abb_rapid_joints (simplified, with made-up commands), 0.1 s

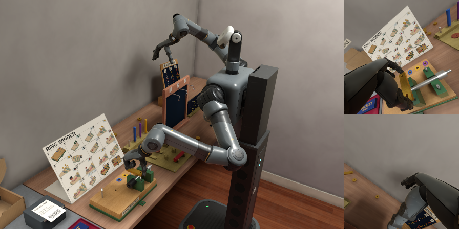R joints 90 61 -45 105 -104 101 -121, 501 -67 432, 0 0 -100, 100 0 0, 96, tips 17 -13 122, 29 106 123, 6 107 125, -18 107 121. L joints -48 30 55 133 70 -74 -13, 239 564 144, 0 0 -100, -99 -14 0, 51, tips 17 -1 124, 28 -92 125, 6 -45 63, -14 -43 56. Torso joints 655. Base. Camera -501 1527 1069, 44 -76 -47, -85 -52 4
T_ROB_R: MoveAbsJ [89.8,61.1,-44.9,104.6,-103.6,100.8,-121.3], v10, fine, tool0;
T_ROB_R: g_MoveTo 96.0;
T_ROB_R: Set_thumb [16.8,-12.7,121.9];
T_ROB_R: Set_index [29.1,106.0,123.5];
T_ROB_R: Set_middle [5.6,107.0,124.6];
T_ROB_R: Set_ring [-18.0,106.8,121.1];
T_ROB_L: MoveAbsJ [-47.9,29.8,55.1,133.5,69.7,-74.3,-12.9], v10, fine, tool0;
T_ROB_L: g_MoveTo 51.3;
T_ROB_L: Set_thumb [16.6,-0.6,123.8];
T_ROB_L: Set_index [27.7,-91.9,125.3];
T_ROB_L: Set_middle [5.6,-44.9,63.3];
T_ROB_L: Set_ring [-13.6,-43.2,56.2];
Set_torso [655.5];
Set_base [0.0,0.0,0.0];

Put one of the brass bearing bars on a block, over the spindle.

T_ROB_R: MoveAbsJ [89.8,61.2,-44.9,104.7,-103.6,100.8,-121.3], v10, fine, tool0;
T_ROB_L: MoveAbsJ [-48.0,29.2,55.3,133.5,70.4,-73.8,-14.7], v30, fine, tool0;
T_ROB_L: g_MoveTo 36.1;
T_ROB_L: Set_thumb [19.4,-23.8,123.7];
T_ROB_L: Set_index [25.7,-69.6,125.0];
T_ROB_L: Set_middle [5.6,-45.0,63.3];
T_ROB_L: Set_ring [-13.4,-43.3,56.2];
Set_base [-0.1,0.0,0.0];
